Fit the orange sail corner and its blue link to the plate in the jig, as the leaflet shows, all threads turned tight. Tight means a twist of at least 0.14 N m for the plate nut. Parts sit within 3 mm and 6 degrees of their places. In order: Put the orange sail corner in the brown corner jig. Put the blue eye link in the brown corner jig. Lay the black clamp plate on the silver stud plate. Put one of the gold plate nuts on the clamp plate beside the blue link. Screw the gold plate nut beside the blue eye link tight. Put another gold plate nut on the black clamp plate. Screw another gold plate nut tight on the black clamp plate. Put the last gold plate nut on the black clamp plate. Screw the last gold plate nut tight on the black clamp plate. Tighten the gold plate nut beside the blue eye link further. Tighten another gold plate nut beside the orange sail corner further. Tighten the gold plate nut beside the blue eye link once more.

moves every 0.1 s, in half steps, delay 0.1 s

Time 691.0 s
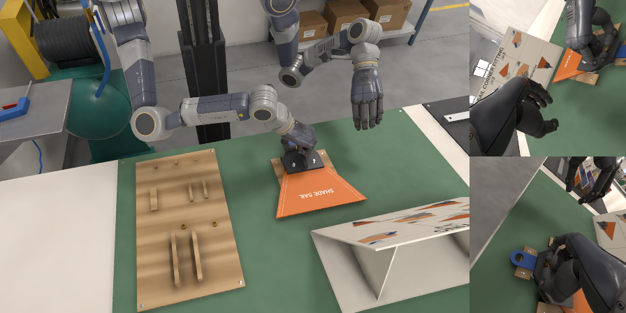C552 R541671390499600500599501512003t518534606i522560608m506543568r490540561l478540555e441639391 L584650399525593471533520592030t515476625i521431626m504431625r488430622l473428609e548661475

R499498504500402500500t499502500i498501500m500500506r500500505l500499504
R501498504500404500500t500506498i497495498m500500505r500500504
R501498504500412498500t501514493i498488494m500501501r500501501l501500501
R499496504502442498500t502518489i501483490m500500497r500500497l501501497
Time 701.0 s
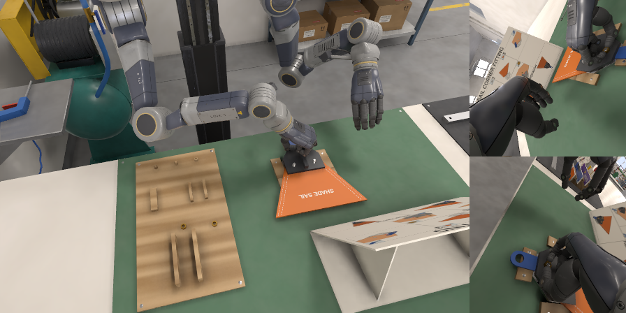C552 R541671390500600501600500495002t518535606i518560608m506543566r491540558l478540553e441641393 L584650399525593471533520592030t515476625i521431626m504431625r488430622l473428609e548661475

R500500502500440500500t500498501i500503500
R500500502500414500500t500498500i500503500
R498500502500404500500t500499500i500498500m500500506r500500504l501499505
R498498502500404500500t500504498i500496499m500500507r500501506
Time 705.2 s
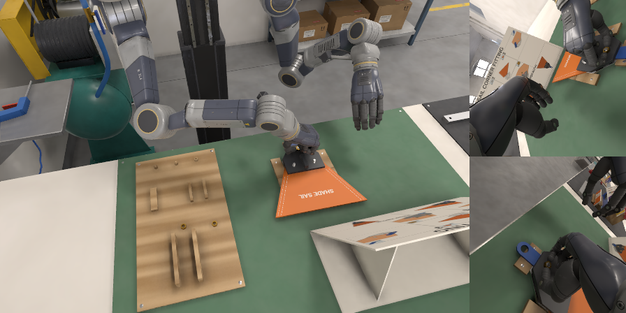C552 R542671390498600500590502544005t519533606i518563607m507543566r491540558l478541553e446634388 L584650399525593471533520592030t515476625i521431626m504431625r488430622l473428609e548661475

R499498504500422498500t500515493i502486494m500501503r500501503l500500502
R497498505500456498500t502520489i503483490m500500497r500500497l500500498
R496498503500498500500t502518490i503485491r500500497l501500497
R496500501500544500500t501517490m500500497r500500497l501501498e460524493
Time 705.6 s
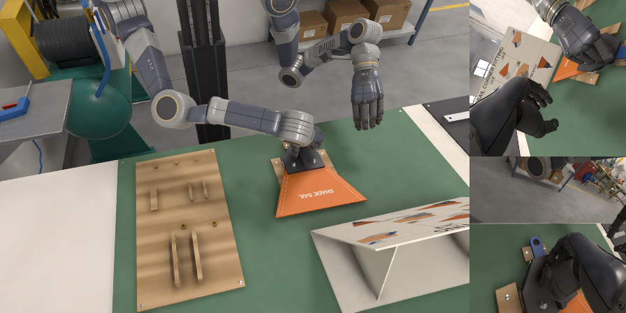C552 R542671390500600500553500584001t518536605i518560607m507543571r490541563l479540557e459625388 L584650399525593471533520592030t515476625i521431626m504431625r488430622l473428609e547661475

R494500501498576500500t501515491i502486492m500500497r500500497l501501498
R494500503498594500500t500513492i502487492m500500497l500500498
R494500503500600500500t500511493i501489493m500500497r500501497l500500498e444564525
R496500503500598498500t500510494i501490494m500500497l500500498
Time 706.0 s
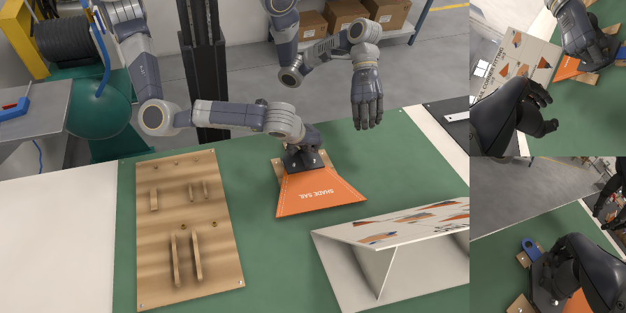C552 R542671390499600500587501550000t519537606i519560607m507543567r490540559l479540554e447632387 L584650399525593471533520592030t515476625i521431626m504431625r488430622l473428609e547661475

R496500503500582498500t500507496i500493496m500500499r500500499
R498498500500548498500t500502500i501498500m500500501r500499501l500500501
R500498502500508498500t501499500i501501500m500500502
R500500502500462498500t501498500i501503500
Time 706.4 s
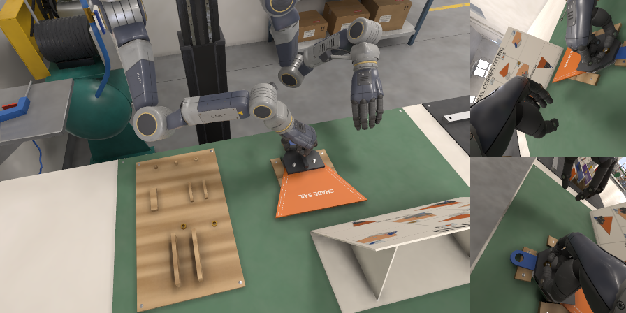C552 R541671390499600500600501496001t518536606i518560607m507543566r490540558l479540553e441641393 L584650399525593471533520592030t515476625i521431626m504431625r488430622l473428609e548661475

R500500500500428500500t501497500i501504500
R500500500500410500500
R501498504500402498500t498500501i499496501m499500508r500500507l501499506
R501498506500404498500t499506498i499495499m500500507l501499505
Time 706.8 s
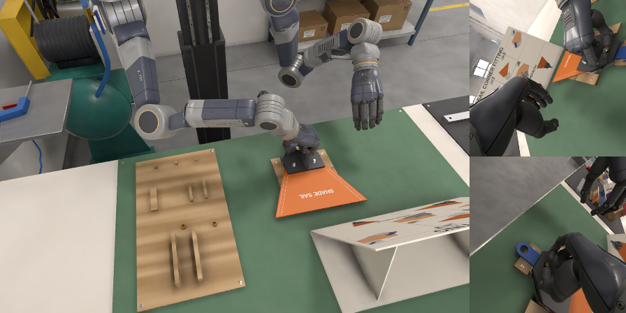C552 R542671390499600500587501549005t519533606i520563607m507543567r490540559l478540554e449632388 L584650399525593471533520592030t515476625i521431626m504431625r488430622l473428609e548661475

R499498504500418498500t500513494i500489495m500501503r500501503l500500502
R498498502500450500500t502516491i502488492m500500497r500500497l500500497
R498498502500488500500t501514493i502489493r500500497l500500497
R496498501500534500500i502488493m500500497r500500497l501501498
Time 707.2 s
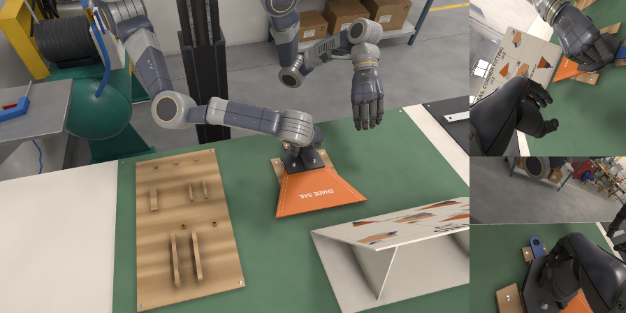C552 R542671390499600500554500584001t518536605i518560607m506543571r491540563l479540557e459625389 L584650399525593471533520592030t515476625i521431626m504431625r488430622l473428609e547661475

R496498501500572500500m500500497r500500497l501501498
R496500501498592498500t500512493i502489493m500500497e425552502
R496500501498600498500t500510494i502490494m500500497r499500497l500500498
R496500501500596500500t500509495i502491495m500500497l500500498
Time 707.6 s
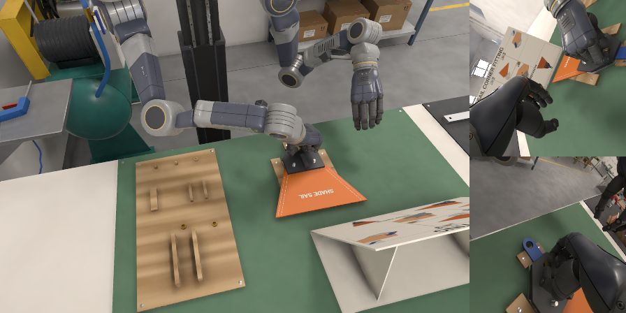C552 R542671390499600500585501552000t518537606i518560607m506543567r491540559l479540554e448633388 L584650399525593471533520592030t515476625i521431626m504431625r488430622l473428609e547661475

R498498500502586500500t500507497i501493497r500501499
R498498500500554498500t500502499i500498499m500500501r500500501l501500500
R500498502500514498500t500499500i500501500r501500501l501500501
R500500502500468500500t500498500i499503500
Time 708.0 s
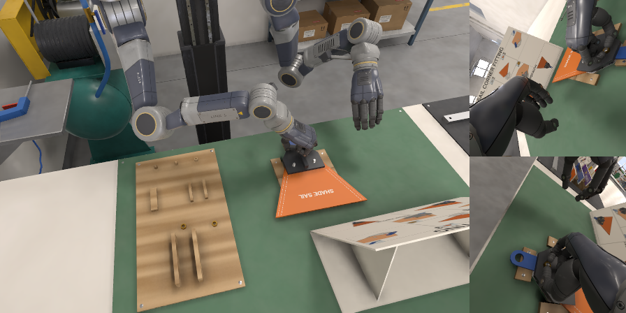C552 R542671390500600500600500495001t518536606i518560608m506543565r490540558l479540552e441641392 L584650399525593471533520592030t515476625i521431626m504431625r488430622l473428609e547661475

R500500500500432502500t500497500i499504500l500500501
R500500500500412500500
R500500502500404500500t499500500i500497500m500500508r499500507l500499506
R499498504500404500500t500504499i501496499m500500507
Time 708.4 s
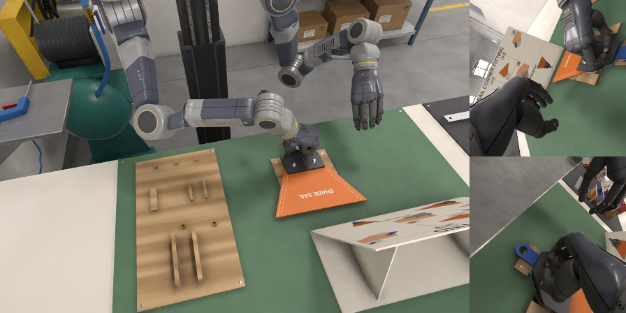C552 R542671390499600500589501546006t518533606i518563607m506543567r491540559l479540554e448632388 L584650399525593471533520592030t515476625i521431626m504431625r488430622l473428609e547661475

R499498506500412498500t501512495i502490496m500501504r499501503l500499503
R499498504500442498500t502518490i503485491m500500497r500501498l500500498
Rt502516491r500500497
R496498503500526500500i502487492m500500497r500500497
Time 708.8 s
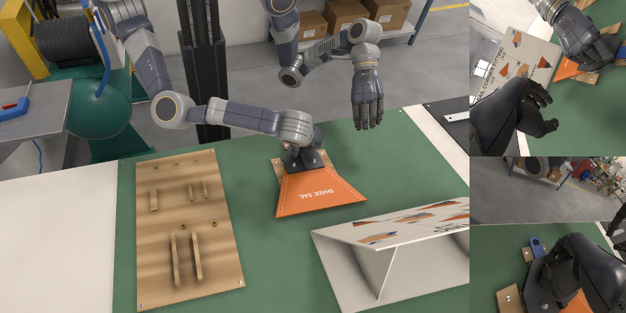C552 R542671390500600500555500584001t518536606i519560607m506543572r490541563l479539558e458625388 L584650399525593471533520592030t515476625i521431626m504431625r488430622l473428609e547661475

R494500501500566500500t501515492i500487493m500500497r500500497l501501498e437540492
R494500501498590500500t501514492i500488493m500500497l501501498
R494500503498600500500t501511493i500490494m500500497r500500497l501501498e436562518
R496500501500598498500t501510494i501491495m500500497l500500498
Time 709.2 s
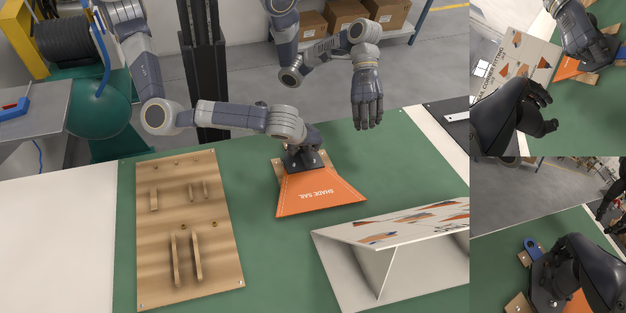C552 R542671390499600500588501548000t518537606i520560607m506543567r490540560l479540554e445635389 L584650399525593471533520592030t515476625i521431626m504431625r488430622l473428609e547661475

R496500503500592498500t501508495i500492496e471548532
R498498500500562498500t501504498i501497498m500499500r500501500l500500499
Rt500500501i501500500m500500502r500500501l500500501
R500500502500478500500t500498500i501502500
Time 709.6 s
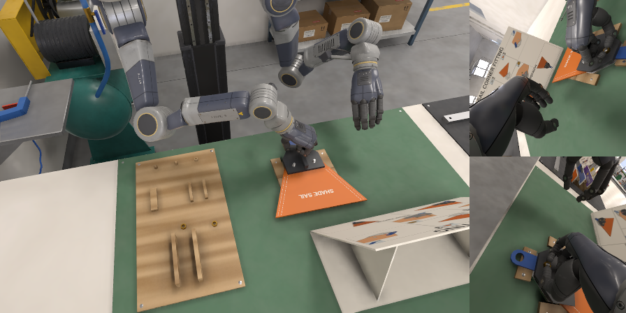C552 R541671390499600501600501497000t518536606i519560607m506543565r490540558l479540553e441642393 L584650399525593471533520592030t515476625i521431626m504431625r488430622l473428609e548661475

R500500502498440500500t500497500i501504500
R500500502500416500500t500497500
R500498502500404500500t500499500i499501500m500500505r500500505l500499505
R500498502500402498500t500505498i498496499m500500507r499500506
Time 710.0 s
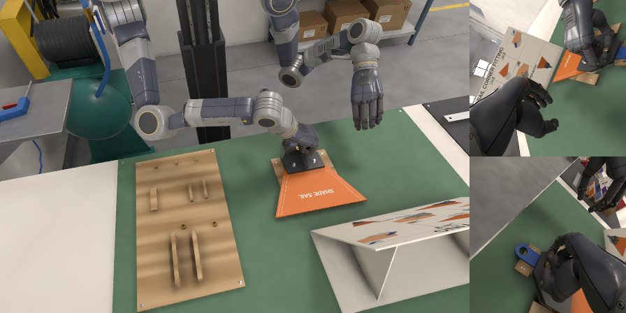C552 R542671390498600500591501542005t518533606i521563607m506543567r491540559l479540554e448634389 L584650399525593471533520592030t515476625i521431626m504431625r488430622l473428609e548661475

R501498504502408498500t501513494i500488495m500500504r499500503l500500503
R499496504502436498500t502520488i502483490m500501498r500501498l501501498
R499496504500472498500t502517490i503485491m500500497r500500497
R496498503498518500500i502486492m500500497r500500497
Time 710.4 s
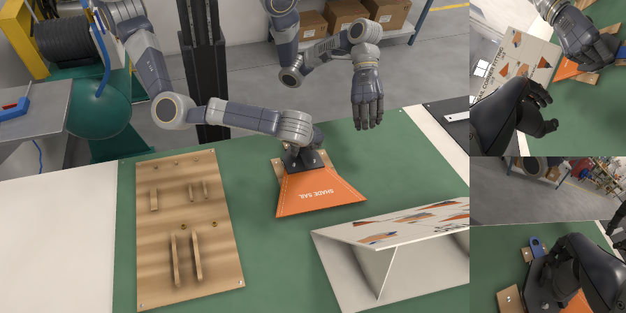C552 R542671390499600500555500583001t518536605i519560607m506543571r490540563l478540557e458626389 L584650399525593471533520592030t515476625i521431626m504431625r488430622l473428609e548661475

R496498501498558500500t501516491m500500497r500500497l500500498
R496500501500586500500t501515491i503487492m500500497l500500498e429550499
R494500501500600500500t501513492i502488493m500500497r500501497l500500498
R494500503500600498500t500511493i500489494m500500497r500501497l500501498
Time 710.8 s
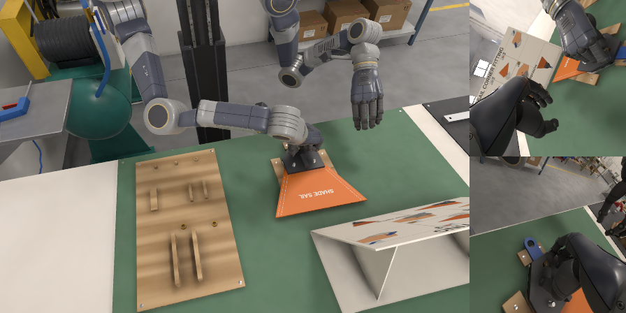C552 R542671390499600500581501559000t519537606i520560607m506544567r490541560l479540554e450632388 L584650399525593471533520592030t515476625i521431626m504431625r488430622l473428609e547661475

R496500503500594498500t500510494i498490494l500501498
R498498502500568498500t500509495i499491495m500501498r500501498l500501498
R500498498500532498500i501492495m500501498
Rt502509495r499501499l500501499
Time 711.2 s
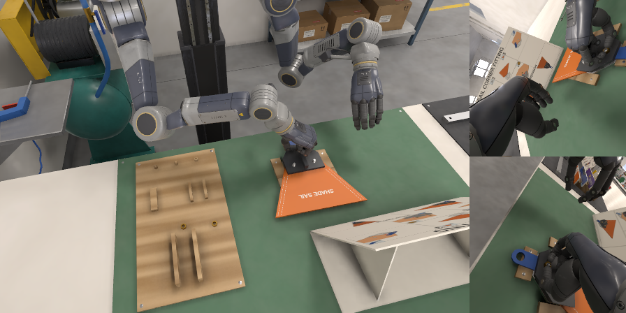C552 R541671390499600501600501499001t517536606i518560607m507544564r490542557l478541552e441641392 L584650399525593471533520592030t515476625i521431626m504431625r488430622l473428609e547661475

Rt501508496i501493496m500501499r499501499
R500498500
R500498500498502498500t500504498i501497498
Rt499500500i500501500m500499500r501499500l500499500
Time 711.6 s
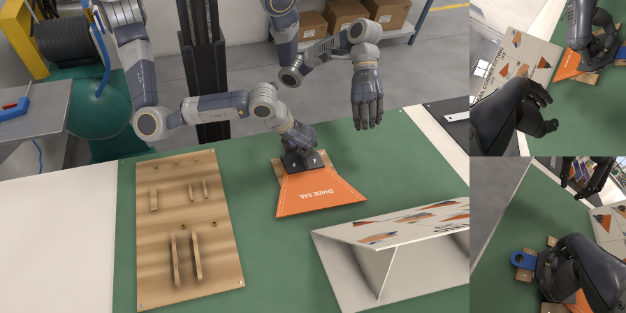C552 R541671390499600501600501495002t518536606i518560607m506545563r490543556l478542551e441641393 L584650399525593471533520592030t515476625i521431626m504431625r488430622l473428609e548661475

R500498502500480500500t500498500i500502500
R500500502500446500500t500497501i499504500
R500500500500420500500t500497501
R498498500500406500500i500501500
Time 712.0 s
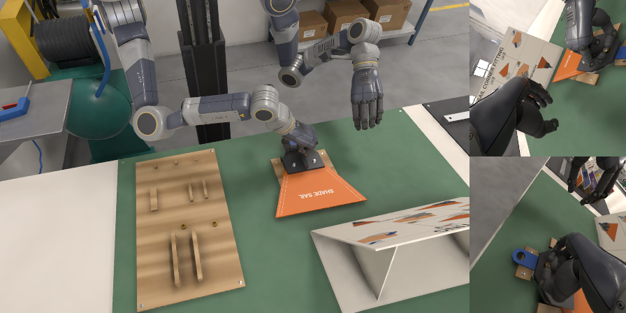C552 R542671390499600500599501514004t518534606i518562607m507544563r491542556l478541551e442639391 L584650399525593471533520592030t515476625i521431626m504431625r488430622l473428609e548661475

R500498502500402498500t499500500i500496501m500499512r499499510l501498509
R501498504502406498500i500496501
R499498504502430498500i501496501
R496498503500464498500i500501500r500500503
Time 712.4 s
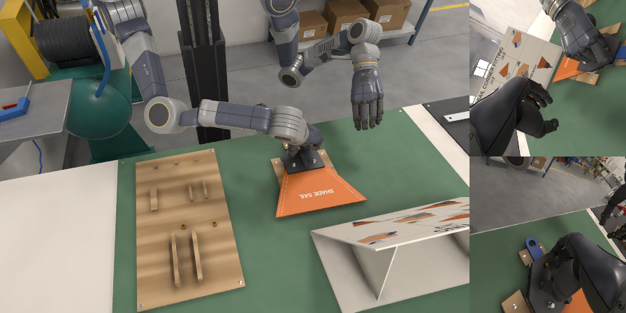C552 R542671390499600500560500580004t517533606i518560608m507543573r490540564l478539559e458626389 L584650399525593471533520592030t515476625i521431626m504431625r488430622l473428609e547661475

R496500501500508500500t501509496i501493496m500501499r500500499l501500499
R496500499500552500500t502517491i502486491m500500497r500500497l501500497e452530493
R494500499498580500500t503522487i504481488
R494500501498594500500t503520488m500500497r500500497l501500497
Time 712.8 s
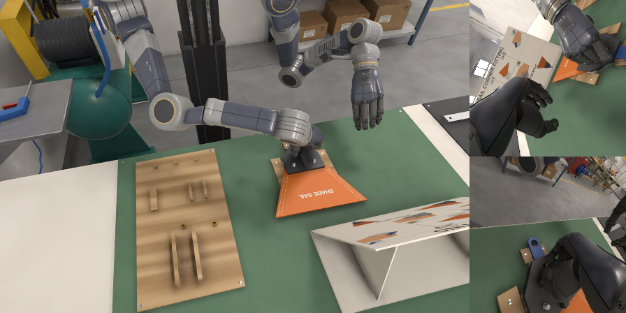C552 R542671390500600500567500574001t517535606i520559607m507544573r490540564l479539558e454628388 L584650399525593471533520592030t515476625i521431626m504431625r488430622l473428609e547661475

R496500503500600500500m500500497r500500497
R496500499500596498500m500500497l501500498
R498500498500574498500t502511494i501489494m500500499r500500499l500500499
R500500500500538500500t499501499i501498499m500500502r500500501l500500501
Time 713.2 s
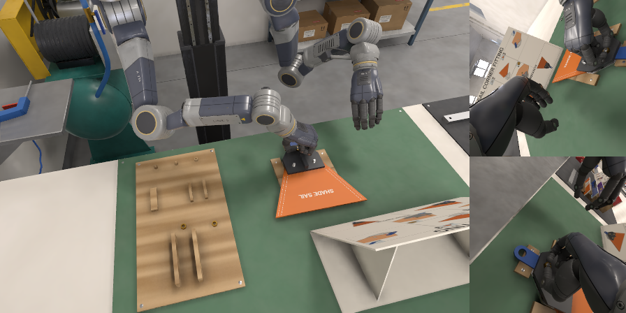C552 R541671390500600500600500504000t517536606i519559608m507543569r490540561l479539555e441640392 L584650399525593471533520592030t515476625i521431626m504431625r488430622l473428609e547661475

R500500500500496500500t499499500i501501500
R500500500500452500500t499497500i501503500
R500502500500422500500t500496501i501504500r500500501
R500500502500406500500t500497501
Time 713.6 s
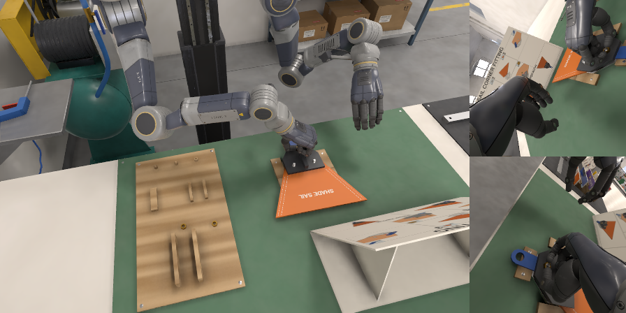C552 R542671390499600500599501511003t516534606i519560608m507543571r490540562l479539556e442639391 L584650399525593471533520592030t515476625i521431626m504431625r488430622l473428609e547661475

R499498504500402500500t502502499i499498499m500500503r500500504l500500503
R499498506500406500500t502511495i500490496m500500501r500500502l500500502
R499498504502424498500t503519490i502483491m500500498r500501499l500501499
R498498502502456498500t503520488i503482489r500500497
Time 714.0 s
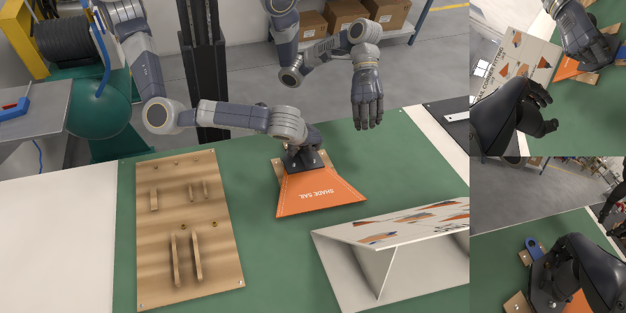C552 R542671390499600500563501578001t517535605i519559607m507543573r490540565l479539558e457626388 L584650399525593471533520592030t515476625i521431626m504431625r488430622l473428609e547661475

R498498502500498498500i504482488m500500497r500500497
R496498501498544500500t502520488m500500497r500500497l501501498e458524492
R496500499498576500500i504481487m500500497l501501498
R496500501500592500500m500500497r500500497l500501498
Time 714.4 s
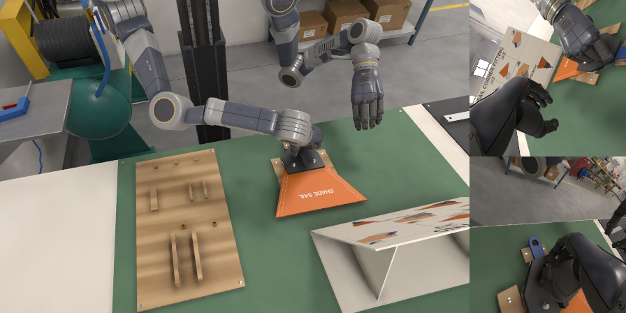C552 R542671390499600500565500576001t518536606i519560608m507543569r490540561l479540556e454627387 L584650399525593471533520592030t515476625i521431626m504431625r488430622l473428609e547661475

R496500501500598500500t502518489i504482489m500500497r500501497l500500498e444562525
R496500501500596500500t502517489i503483489m500500497l500500498
R496500499500582498500t501512493i502488493m500500499r500500499
R498500500500546498500t501503499i501497499m500500501r500499501l500500501
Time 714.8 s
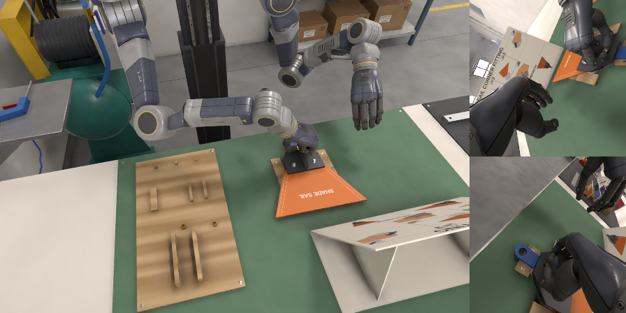C552 R542671390499600501600501507000t517536606i519560608m507543565r490541558l479541553e441641392 L584650399525593471533520592030t515476625i521431626m504431625r488430622l473428609e548661475

R498500500498506500500t500499500i500501500m500500502
R500500500498462500500t500497500i500503500
R500502500500428502500t500496502i500504500
R500500502500408500500
